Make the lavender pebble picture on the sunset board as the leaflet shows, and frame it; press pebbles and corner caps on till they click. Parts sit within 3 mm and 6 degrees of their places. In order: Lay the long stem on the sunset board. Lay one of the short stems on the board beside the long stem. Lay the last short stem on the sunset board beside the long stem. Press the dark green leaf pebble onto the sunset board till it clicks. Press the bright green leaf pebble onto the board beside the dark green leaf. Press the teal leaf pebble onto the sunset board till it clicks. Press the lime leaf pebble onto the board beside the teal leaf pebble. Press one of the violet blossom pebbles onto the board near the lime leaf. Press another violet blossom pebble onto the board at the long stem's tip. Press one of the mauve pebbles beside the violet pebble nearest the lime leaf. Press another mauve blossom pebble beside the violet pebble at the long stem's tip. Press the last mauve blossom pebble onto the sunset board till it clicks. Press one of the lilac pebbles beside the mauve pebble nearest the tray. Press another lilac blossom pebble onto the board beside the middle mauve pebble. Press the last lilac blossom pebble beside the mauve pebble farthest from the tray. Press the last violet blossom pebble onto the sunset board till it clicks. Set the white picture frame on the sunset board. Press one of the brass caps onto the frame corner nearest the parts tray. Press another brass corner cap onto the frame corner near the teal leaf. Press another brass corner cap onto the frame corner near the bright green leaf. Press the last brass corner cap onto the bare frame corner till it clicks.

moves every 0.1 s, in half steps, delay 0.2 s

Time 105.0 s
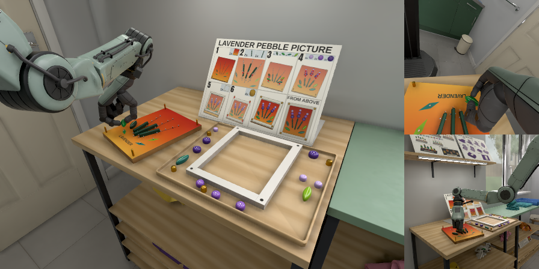C532 R426594419512599502403512478004t522540629i524571631m508553578r487550569e425530348

hold
hold
hold
R500502502500498500500
R498504502
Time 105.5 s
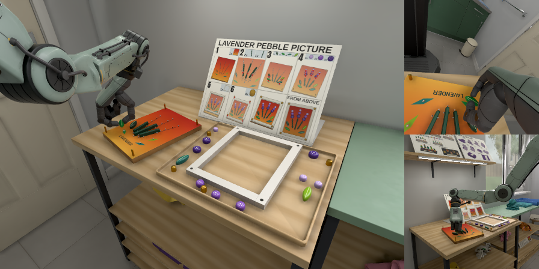C532 R425595421512599503405512473004t523539629i524571630m508553578r487550569e425530349

R498502502
hold
R500500500
hold
hold
hold
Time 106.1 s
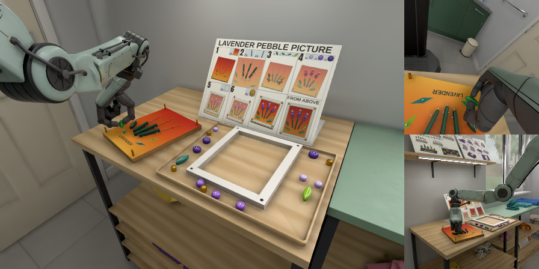C532 R424595421512599504405512472004t523539629i524571630m508553578r487550569e425530350

R502504500500496500500
R504512500500494500500
R502518500500494500500
R502520498
R500518500
R500514500
